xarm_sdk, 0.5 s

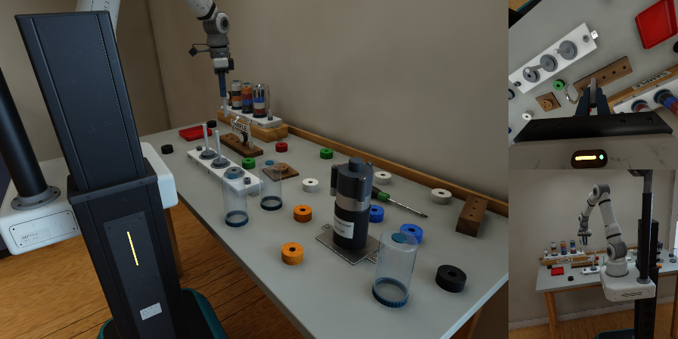R 243 -427 227, 1 0 -100, 94 -34 0, 11. Base. Camera -808 3 465, 80 -41 -44, -48 -88 -6
arm.set_servo_cartesian([242.7, -426.9, 226.9, 179.7, -0.2, 70.0])
arm.set_gripper_position(84)
base.move(0.0, 0.0, 0.0)

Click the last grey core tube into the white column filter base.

arm.set_servo_cartesian([142.3, -390.8, 258.5, 180.0, -0.3, 70.0])
arm.set_gripper_position(53)
